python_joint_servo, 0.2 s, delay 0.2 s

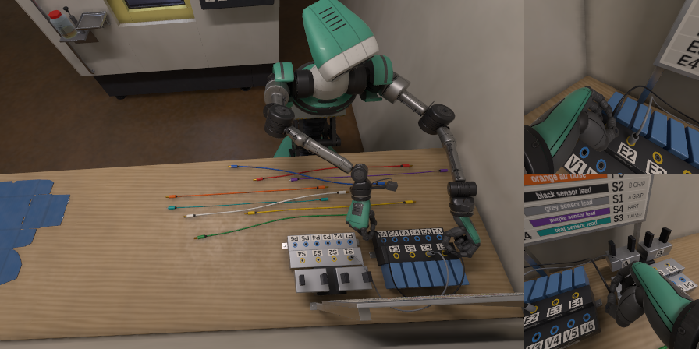R joints 125 10 -107 65 -110 56 -63, 742 43 140, 38 52 -77, 80 -60 0, 0, tips 17 37 107, 20 51 108, 7 46 62, -10 44 56, -22 42 51. L joints 101 41 -75 58 60 -46 84, 815 299 103, 51 -50 -70, -70 -71 -1, 0, tips 18 -40 106, 19 -52 107, 7 -46 62, -10 -43 55, -22 -42 51. Torso joints 156. Base. Camera 922 -302 1003, -45 -2 -89, 5 100 -5
right.servo_j([2.181, 0.173, -1.866, 1.135, -1.925, 0.982, -1.097])
right.gripper.move(0.000)
right.move_thumb(0.017, 0.037, 0.107)
right.move_index(0.020, 0.051, 0.108)
right.move_middle(0.007, 0.046, 0.062)
right.move_ring(-0.010, 0.044, 0.056)
right.move_little(-0.022, 0.042, 0.051)
left.servo_j([1.756, 0.713, -1.313, 1.009, 1.052, -0.811, 1.464])
left.gripper.move(0.000)
left.move_thumb(0.018, -0.040, 0.106)
left.move_index(0.019, -0.052, 0.107)
left.move_middle(0.007, -0.046, 0.062)
left.move_ring(-0.010, -0.043, 0.055)
left.move_little(-0.022, -0.042, 0.051)
torso.move(0.156)
base.move(0.000, 0.000, 0.000)

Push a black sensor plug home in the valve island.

right.servo_j([2.190, 0.262, -1.880, 1.194, -1.957, 0.973, -1.058])
right.move_thumb(0.019, 0.050, 0.099)
right.move_index(0.022, 0.040, 0.101)
right.move_middle(0.007, 0.046, 0.063)
left.servo_j([1.760, 0.711, -1.309, 1.007, 1.054, -0.828, 1.456])
left.gripper.move(0.002)
left.move_thumb(0.018, -0.030, 0.107)
left.move_index(0.018, -0.064, 0.108)
left.move_middle(0.007, -0.042, 0.071)
left.move_ring(-0.010, -0.040, 0.064)
left.move_little(-0.021, -0.039, 0.057)
